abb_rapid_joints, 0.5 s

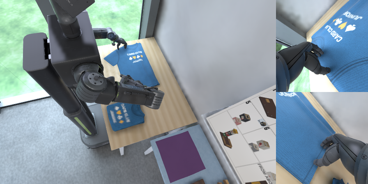R joints 63 13 -129 104 10 -73 120, 356 1 818, 0 0 -100, 99 14 0, 49, tips 13 8 105, 18 70 105, 3 70 105, -11 71 103, -24 73 92. L joints -26 35 12 98 39 -40 -2, 362 428 817, 0 0 -100, -100 -6 0, 49, tips 13 -8 104, 18 -70 105, 3 -70 105, -11 -71 103, -24 -72 92. Torso joints 856. Base. Camera 110 -511 1803, 22 42 -88, 94 -32 9
T_ROB_R: MoveAbsJ [62.9,12.9,-128.7,103.6,9.8,-73.5,120.1], vmax, fine, tool0;
T_ROB_R: g_MoveTo 49.1;
T_ROB_R: Set_thumb [12.7,8.4,104.7];
T_ROB_R: Set_index [17.5,70.2,105.3];
T_ROB_R: Set_middle [3.1,70.1,105.4];
T_ROB_R: Set_ring [-10.7,70.6,102.5];
T_ROB_R: Set_little [-23.5,72.5,92.1];
T_ROB_L: MoveAbsJ [-26.2,35.2,11.7,98.1,39.0,-40.2,-2.4], vmax, fine, tool0;
T_ROB_L: g_MoveTo 49.0;
T_ROB_L: Set_thumb [12.7,-8.4,104.5];
T_ROB_L: Set_index [17.8,-69.8,104.9];
T_ROB_L: Set_middle [3.3,-70.2,105.0];
T_ROB_L: Set_ring [-10.9,-71.1,102.5];
T_ROB_L: Set_little [-23.7,-72.3,91.8];
Set_torso [856.0];
Set_base [0.0,0.0,0.0];

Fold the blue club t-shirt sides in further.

T_ROB_R: MoveAbsJ [62.0,12.6,-128.8,101.8,9.3,-72.5,120.1], vmax, fine, tool0;
T_ROB_R: g_MoveTo 50.0;
T_ROB_R: Set_thumb [12.8,8.2,104.7];
T_ROB_R: Set_index [17.5,69.6,105.3];
T_ROB_R: Set_middle [3.6,71.3,105.4];
T_ROB_R: Set_ring [-10.6,70.0,102.5];
T_ROB_R: Set_little [-23.4,72.5,92.1];
T_ROB_L: MoveAbsJ [-25.3,35.0,10.8,96.4,39.0,-39.3,-3.0], vmax, fine, tool0;
T_ROB_L: g_MoveTo 50.3;
T_ROB_L: Set_thumb [12.8,-8.2,104.5];
T_ROB_L: Set_index [17.8,-70.8,105.9];
T_ROB_L: Set_middle [3.3,-71.2,105.8];
T_ROB_L: Set_ring [-10.9,-70.5,102.5];
T_ROB_L: Set_little [-23.6,-72.3,91.8];
Set_base [-0.2,0.2,0.0];
